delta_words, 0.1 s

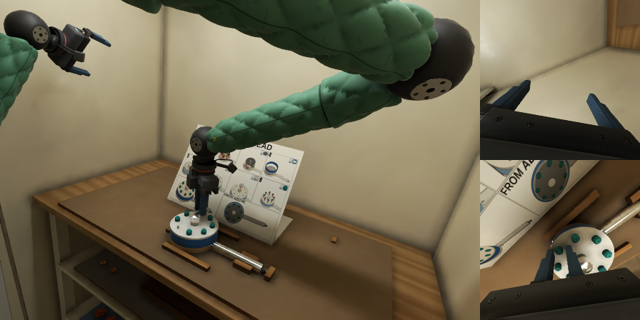R -69 402 697, 0 100 0, 53 0 -85, 23. L -464 17 897, 28 22 93, -58 82 -2, 110. Base. Camera 486, 4 32 95, 99 -12 0

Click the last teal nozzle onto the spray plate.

R right 21 up 16 near 23 tipaway 0 open 6 L right 0 B500500500
